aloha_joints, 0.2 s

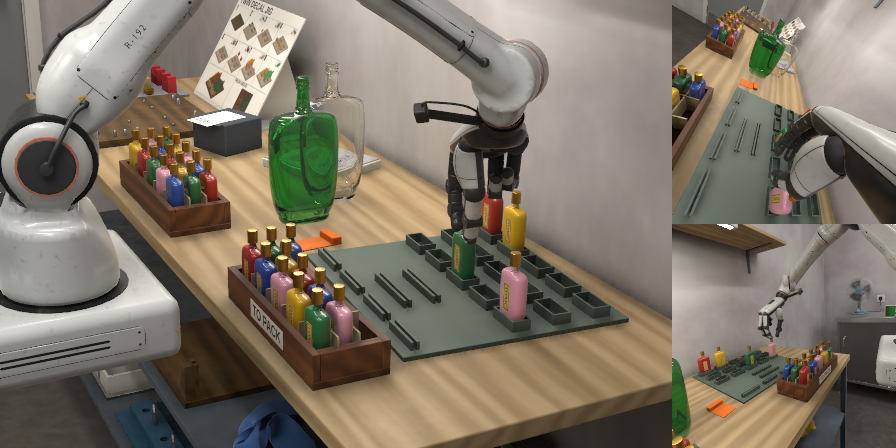R joints 15 33 91 26 68 -125, 663 -24 160, -1 0 -100, 42 91 0, 25, tips 21 44 176, 34 89 178, 9 90 177, -14 57 94, -30 56 85. Torso joints 538. Base. Camera -211 -1328 742, 42 84 -35, 89 -45 0
[0.268, 0.584, 1.589, 0.450, 1.192, -2.177, 0.18, 0.021, 0.044, 0.176, 0.034, 0.089, 0.178, 0.009, 0.090, 0.177, -0.014, 0.057, 0.094, -0.030, 0.056, 0.085, 0.538, 0.000, 0.000, 0.000]

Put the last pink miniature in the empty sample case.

[0.304, 0.713, 1.369, 0.352, 1.332, -2.208, 0.18, 0.021, 0.044, 0.177, 0.034, 0.089, 0.178, 0.009, 0.090, 0.177, -0.014, 0.057, 0.093, -0.031, 0.056, 0.084, 0.538, 0.000, 0.000, 0.000]
